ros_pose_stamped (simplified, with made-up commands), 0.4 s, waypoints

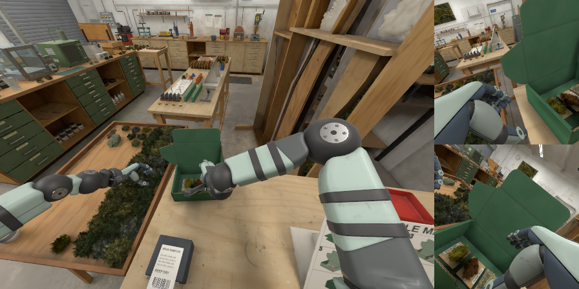R 478 63 165, 22 26 -94, 96 12 25, 81, tips 12 -11 103, 18 89 104, 3 89 105, -10 90 103. L 487 292 146, 6 -56 -82, -100 -8 -2, 45, tips 13 -10 104, 18 -68 105, 3 -68 105, -10 -69 103. Base. Head 0 43. Camera 135 4 664, 73 0 -68, 0 -100 0
right_pose: {position: {x: 0.4782, y: 0.0633, z: 0.1649}, orientation: {x: -0.642, y: -0.747, z: -0.172, w: 0.004}}
right_gripper: {position: 0.0806}
right_thumb: {thumb_x: 0.0123, thumb_y: -0.0108, thumb_z: 0.1029}
right_index: {index_x: 0.0179, index_y: 0.0890, index_z: 0.1043}
right_middle: {middle_x: 0.0029, middle_y: 0.0894, middle_z: 0.1054}
right_ring: {ring_x: -0.0105, ring_y: 0.0905, ring_z: 0.1025}
left_pose: {position: {x: 0.4868, y: 0.2918, z: 0.1458}, orientation: {x: 0.698, y: -0.651, z: 0.225, w: 0.194}}
left_gripper: {position: 0.0455}
left_thumb: {thumb_x: 0.0127, thumb_y: -0.0100, thumb_z: 0.1044}
left_index: {index_x: 0.0176, index_y: -0.0679, index_z: 0.1053}
left_middle: {middle_x: 0.0033, middle_y: -0.0684, middle_z: 0.1053}
left_ring: {ring_x: -0.0104, ring_y: -0.0686, ring_z: 0.1026}
base: {forward: 0.0000, left: 0.0000, turn_left: 0.000}
head: {pan: 0.001, tilt: 0.749}

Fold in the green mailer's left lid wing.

right_pose: {position: {x: 0.5173, y: 0.0514, z: 0.1242}, orientation: {x: -0.691, y: -0.723, z: -0.005, w: -0.001}}
right_gripper: {position: 0.0800}
right_thumb: {thumb_x: 0.0124, thumb_y: -0.0109, thumb_z: 0.1028}
right_index: {index_x: 0.0179, index_y: 0.0892, index_z: 0.1042}
right_middle: {middle_x: 0.0030, middle_y: 0.0896, middle_z: 0.1054}
right_ring: {ring_x: -0.0104, ring_y: 0.0904, ring_z: 0.1026}
left_pose: {position: {x: 0.5233, y: 0.3164, z: 0.1526}, orientation: {x: 0.665, y: -0.614, z: 0.328, w: 0.270}}
left_gripper: {position: 0.0441}
left_thumb: {thumb_x: 0.0128, thumb_y: -0.0108, thumb_z: 0.1044}
left_middle: {middle_x: 0.0033, middle_y: -0.0672, middle_z: 0.1053}
left_ring: {ring_x: -0.0105, ring_y: -0.0683, ring_z: 0.1026}
base: {forward: -0.0001, left: 0.0000, turn_left: 0.000}
